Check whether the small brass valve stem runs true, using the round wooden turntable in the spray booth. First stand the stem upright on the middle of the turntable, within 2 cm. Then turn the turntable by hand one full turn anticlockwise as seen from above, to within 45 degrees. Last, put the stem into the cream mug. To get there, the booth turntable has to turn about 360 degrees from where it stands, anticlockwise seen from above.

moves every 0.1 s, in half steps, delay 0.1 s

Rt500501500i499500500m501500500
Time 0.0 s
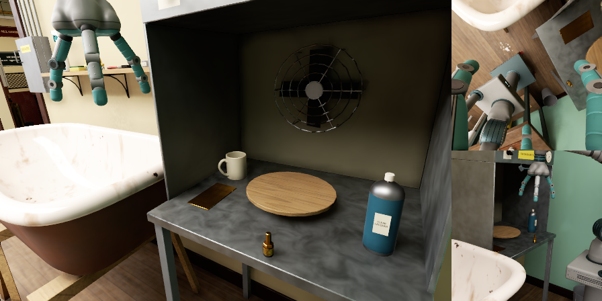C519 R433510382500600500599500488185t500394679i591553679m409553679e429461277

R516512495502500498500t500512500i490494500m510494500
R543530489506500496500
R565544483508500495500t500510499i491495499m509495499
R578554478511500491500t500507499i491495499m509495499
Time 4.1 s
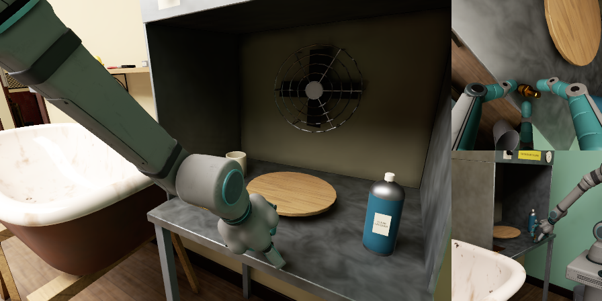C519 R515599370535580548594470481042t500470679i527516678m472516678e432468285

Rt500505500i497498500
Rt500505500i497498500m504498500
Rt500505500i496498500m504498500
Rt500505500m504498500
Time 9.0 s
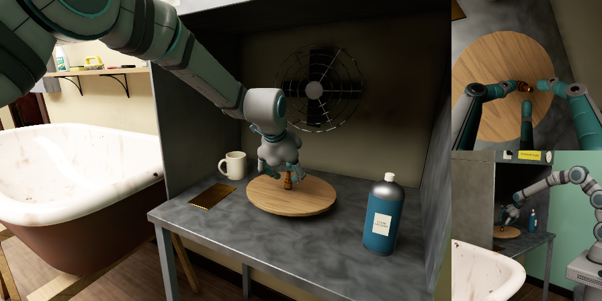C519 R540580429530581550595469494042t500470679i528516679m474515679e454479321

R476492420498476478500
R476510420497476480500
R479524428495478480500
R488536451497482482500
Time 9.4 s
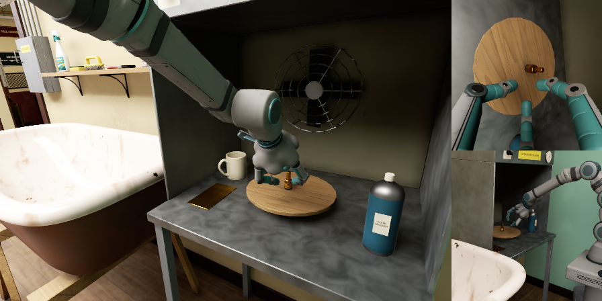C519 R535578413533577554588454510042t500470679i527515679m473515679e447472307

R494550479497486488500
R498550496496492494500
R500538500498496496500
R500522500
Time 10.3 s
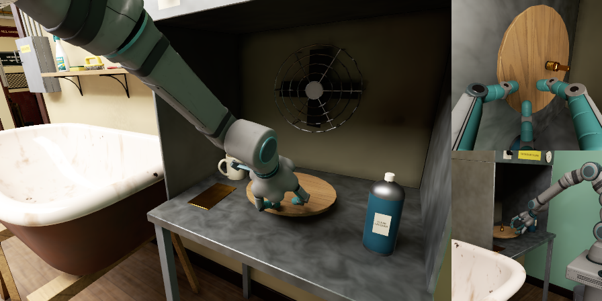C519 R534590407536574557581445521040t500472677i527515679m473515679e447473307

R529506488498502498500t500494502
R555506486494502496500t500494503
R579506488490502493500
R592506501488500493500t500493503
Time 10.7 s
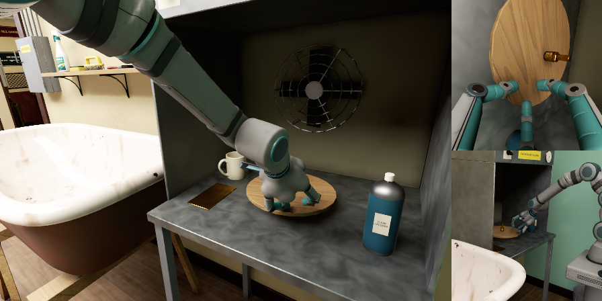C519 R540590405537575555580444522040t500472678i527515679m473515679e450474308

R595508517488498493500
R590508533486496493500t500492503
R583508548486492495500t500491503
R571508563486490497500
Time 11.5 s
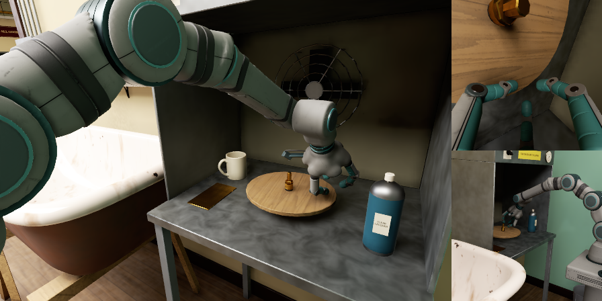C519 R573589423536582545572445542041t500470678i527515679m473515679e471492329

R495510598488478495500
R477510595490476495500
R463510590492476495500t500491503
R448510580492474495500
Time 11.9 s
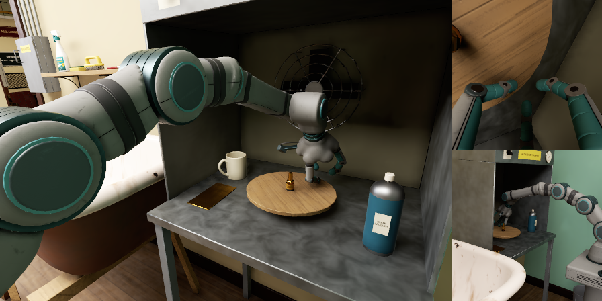C519 R572590447531585543560447560042t500470678i527515679m473515679e475507342

R435512571492474495500
R421512558494474494500t500491503
R412510546496474494500t500491504
R408510529497474492500
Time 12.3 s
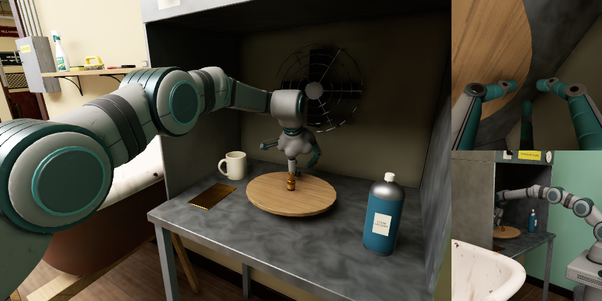C519 R557590461527586544544448573042t500469679i527515679m473515679e471513349

R403512515499474492500
R400514499501474492500
R403514483501474490500t500493502
R406514467501476490500t500494502
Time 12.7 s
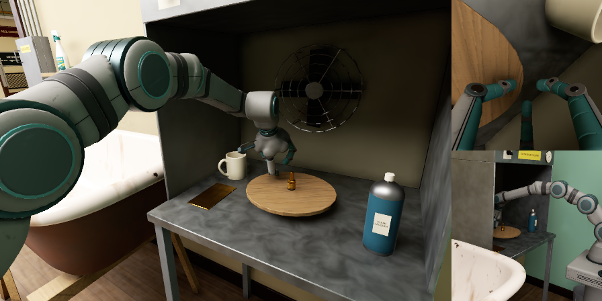C519 R537589464524584549525446580043t500468680i527515679m473515679e462502346

R411514451503478490500
R421514436505480488500
R431514425503482488500t500494502
R448514414503484488500
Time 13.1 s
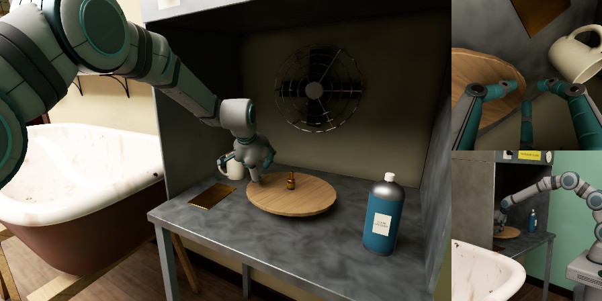C519 R521589455524581554509443582042t500469679i527515679m473515679e451488335

R463512407503488488500
R479512402501490488500
R497512400501494490500
R519512401499498490500
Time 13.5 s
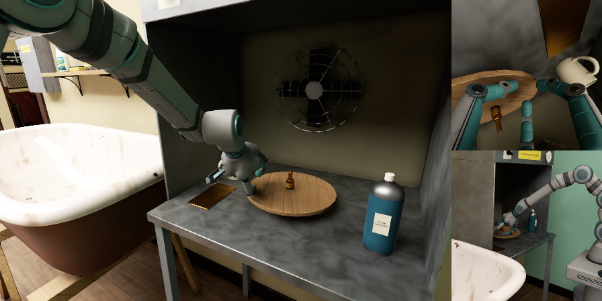C519 R513589434527576559493440580041t500470679i527515679m473515679e445478319

R537512408497500488500t500491503
R552510422497500488500
R563512432495502490500
R564512451495504492500
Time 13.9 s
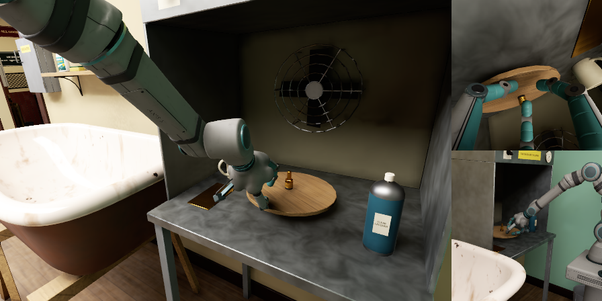C519 R520589417532574559488442580041t500471678i527515679m473515679e443474308

R554510470494504494500t500490503
R535496483e510496503
R517470491e502480496
R510454499494496498500e496478494
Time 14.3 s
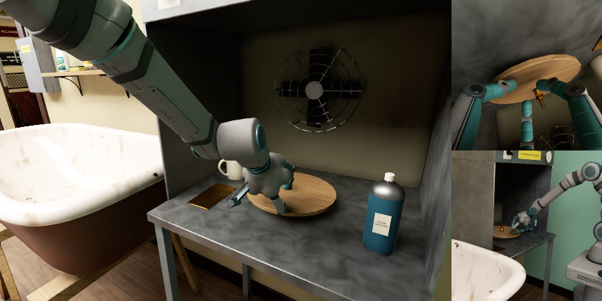C519 R530589410537575556486445583043t500467679i527515679m473515679e445473306

R507448509486486495500t500503499
R507458517480480495500t500507498
R510464525478478494500
R512474529476476496500t500504499
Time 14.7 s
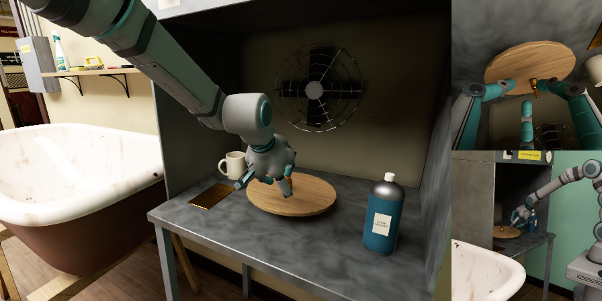C519 R532579411534578552477453585045t500465680i527515679m473515679e445470306

R514476533476476498500
R513480535476476498500
R513484535478476500500
R514490531482480501500
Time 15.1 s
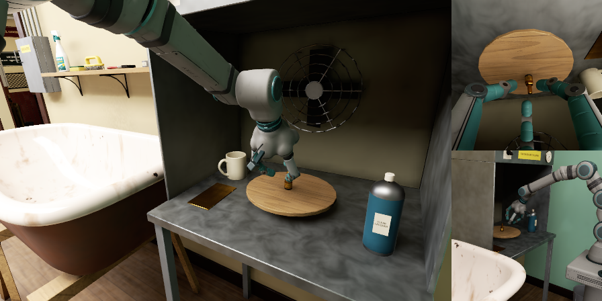C519 R534574418527586543460469586042t500469679i527515679m473515679e449472313

R510492523486486501500
R505496514492492499500
R504496506498496500500
hold
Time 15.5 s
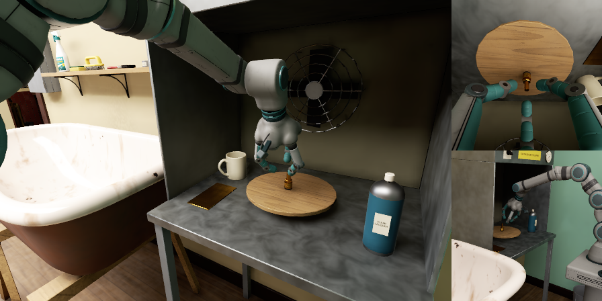C519 R536573423522591536450479584042t500469679i527515679m473515679e453476320

hold
R502502504
R510508521
R521518538
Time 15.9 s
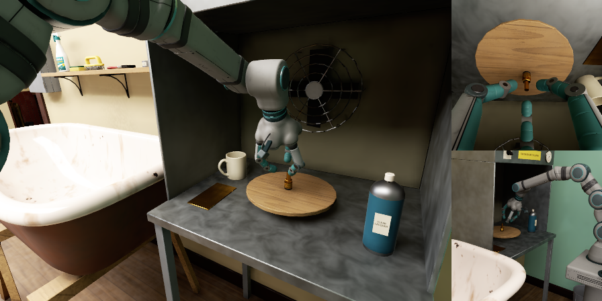C519 R537573424522591536450478584042t500469679i527515679m473515679e454476321

R525528542500502498500
R521536536
R514534525
R507526513
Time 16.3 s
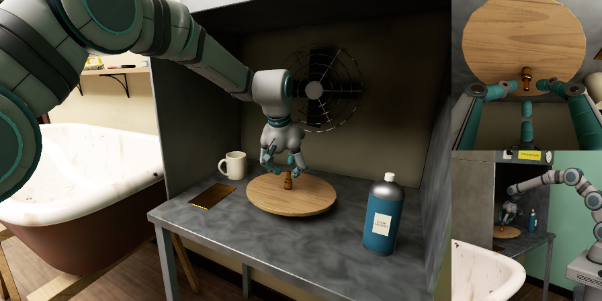C519 R542580432522591536451479584042t500469679i527515679m473515679e458483329

R502512504
hold
R500500498
hold
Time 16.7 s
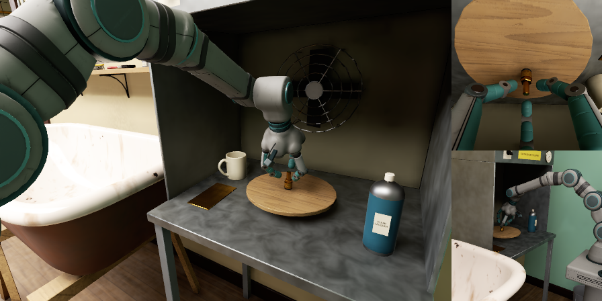C519 R542582433523590536450479584042t500469679i527515679m473515679e459485331

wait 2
Rt500505500i496498500m504498500
hold
Rt500505500i496498500m504497500
Rt500505500i496498500m505497500
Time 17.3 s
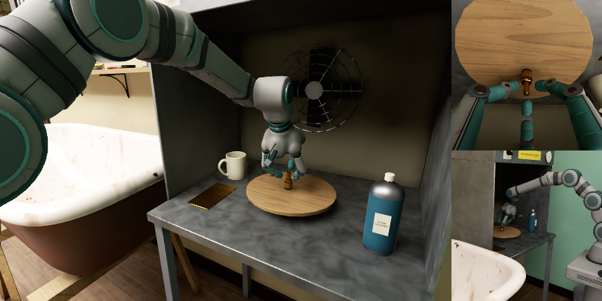C519 R542582433523590536450479584034t500474679i524514679m476514679e459485330

Rt500505500i496498500
Rt500505500i496498500m505497500
Rt500505500i496497500m505497500
Rt500505500i496497500m505497500
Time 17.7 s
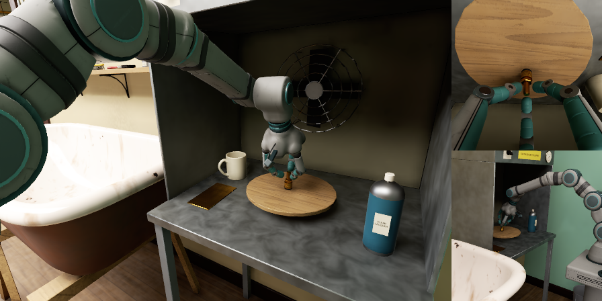C519 R542582433523590536450479584023t500480679i519511679m482510679e459485330

Rt500505500i496497500m505497500
Rt500505500i495498500m505497500
Rt500505500i495498500m505497500
Rt500506500i495497500m506497500
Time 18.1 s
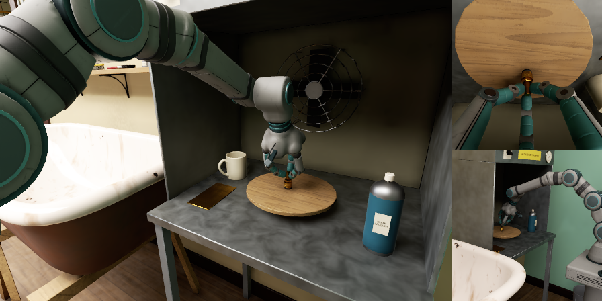C519 R542582433523590536450479584012t500485679i515509679m487507680e459485330

Rt500503498i496497498m505497497
Rt500507495i491494493m511494492
Rt500511492i485491489m516491488
Rt500512493i484491490
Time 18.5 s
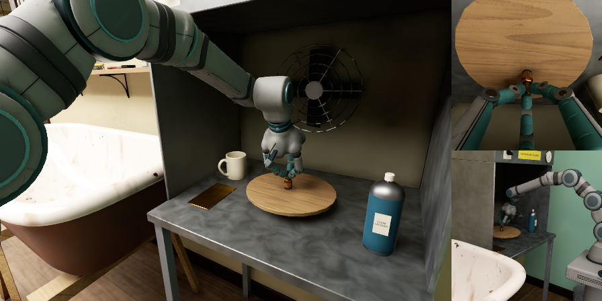C519 R542582433523590536450479584008t500487679i514508679m489506680e459485330

hold
hold
R498466504i485491490
R491434511500498500500
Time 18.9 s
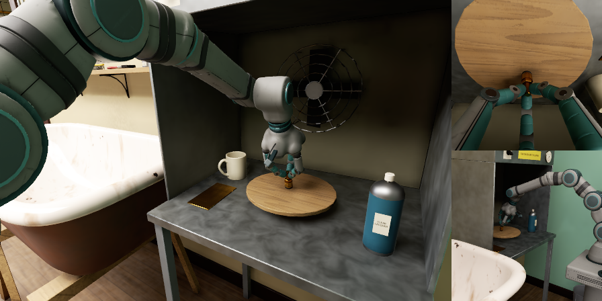C519 R542582433523591536451479584006t500488678i513507679m490506678e459485331

R478420530500494500500
R460432547498492500500
R447450566500490500500
R438470578500486500500
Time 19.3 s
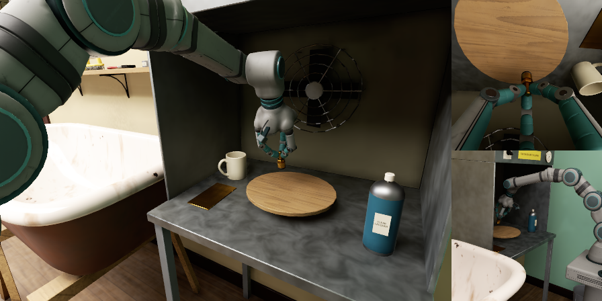C519 R536566441521591537447479582006t500488678i513507679m490505678e457483331

R434490581500486502500
R434492583500486500500
R434496583500486500500m513493492
R432498583502486500500
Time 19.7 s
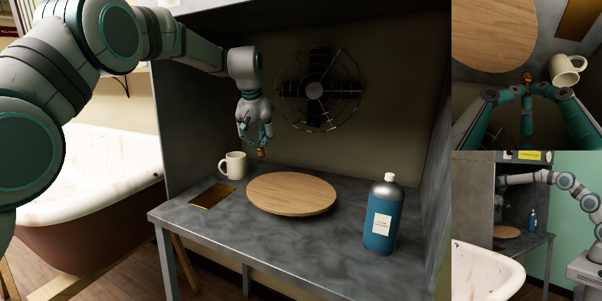C519 R521564459517591538438480576006t500488678i513507679m490505678e454489340

R434500583502486502500
R436502581502486502500
R447504568502488500500
R458504553502490500500
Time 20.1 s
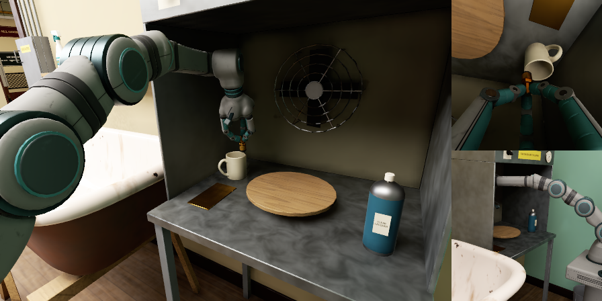C519 R507564477512591540431479569006t500488678i513507679m490506678e451500352

R478500528
hold
hold
R502500500
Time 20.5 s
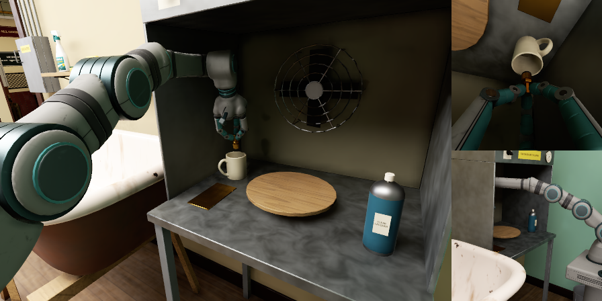C519 R503564482511591541429479567006t500488678i513507679m490506678e450507357

hold
R500504500
R498526502
R498550504
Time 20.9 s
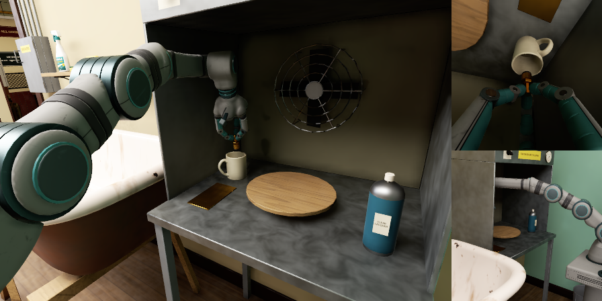C519 R503565482511591541429479567006t500488678i513507679m490506678e450507357

R498562504t501511494i484490489
R500560506
R500548504
R500536502
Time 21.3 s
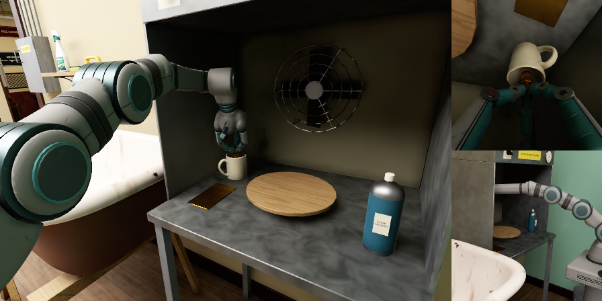C519 R503578484511591541429479567006t500488678i513507678m490505678e450509358

R500516502
hold
hold
hold
Rt501509495i488493492m510495494
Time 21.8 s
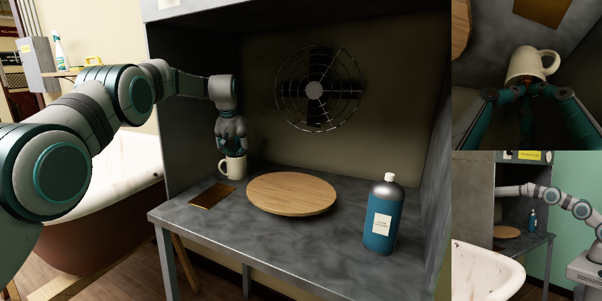C519 R503582484511591541429479567006t500488678i513507678m490505678e450511358

Rt500503499i496497498m503498499
Rt500499500i501500500m499500500
Rt500497500i502501500m497501500
Rt500496499i503502499m497502499
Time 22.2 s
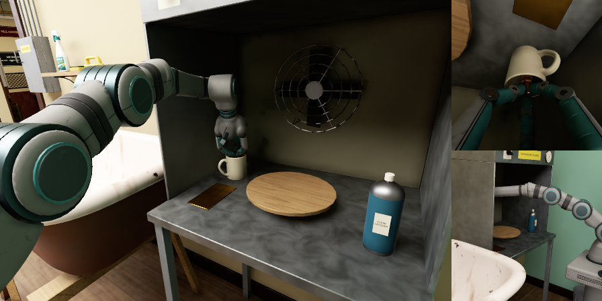C519 R503582484511591541429479567010t500486679i515508679m488506679e450510358

hold
Rt500497500i501501500m497502500
hold
R500496498
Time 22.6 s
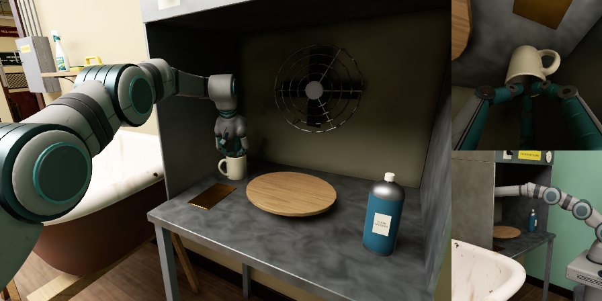C519 R503581484511591541429479567017t500482678i517509678m485508678e450510358

R500478496m499501500
R498458494
R495442486
R494442477
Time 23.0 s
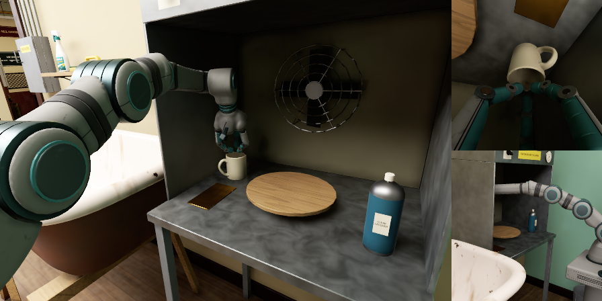C519 R502575483511591541429479567018t500481678i517509679m484509678e450509357

R497464484
hold
R500502500
hold
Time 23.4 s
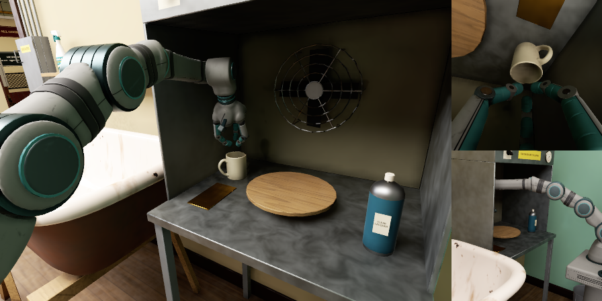C519 R502569480511591541429479567018t500481678i517509679m484509678e449503354

hold
hold
R493480481504500498500t500487500i510506500m489507500
R489460463508500497500t500477500i521512500m478513500
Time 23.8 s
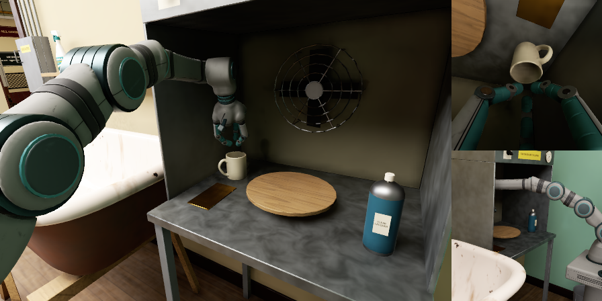C519 R502569480511591541429479567019t500481678i517510679m483509678e449503354

R487448453512500497500t500476500i522513500m477513500
R486462447512500497500t500484500
R484464441512500497500
R482468443510500497500
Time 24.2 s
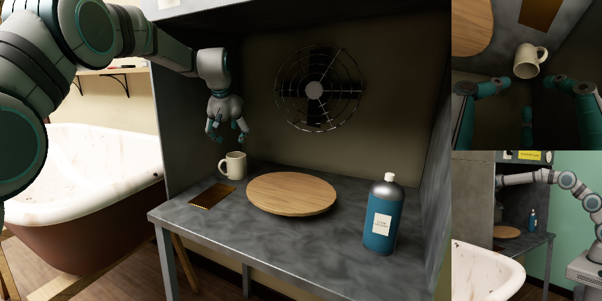C519 R499559469514586549428474565072t500454679i540523678m460523678e445487340

R486474447510500497500
R489484461508500499500
R495492482
hold
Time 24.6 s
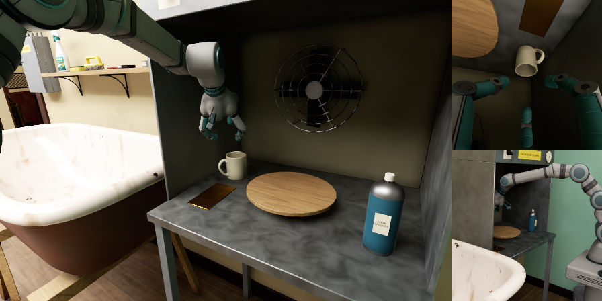C519 R496554460515582555428471563075t500453679i541523679m459524678e441476325

hold
hold
hold
R502498502
hold
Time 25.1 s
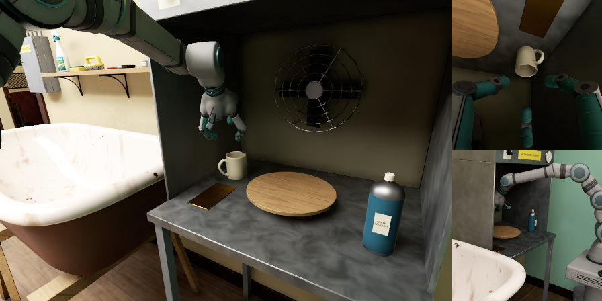C519 R496554460515582555428471563075t500453679i541523679m459524678e441476325

hold
hold
hold
hold
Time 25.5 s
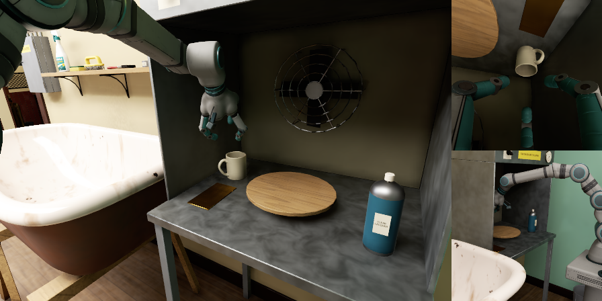C519 R496554460515582555428471563075t500453679i541523679m459524678e441476325

hold
hold
hold
hold
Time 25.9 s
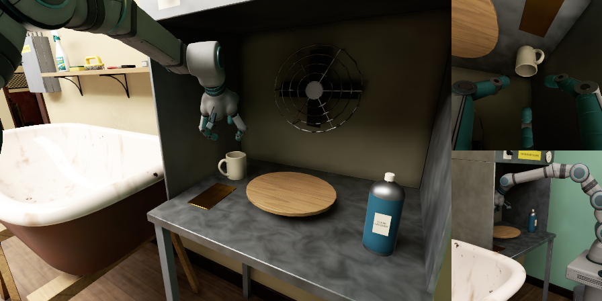C519 R496554460515582555428471563075t500453679i541523679m459524678e441476325

done
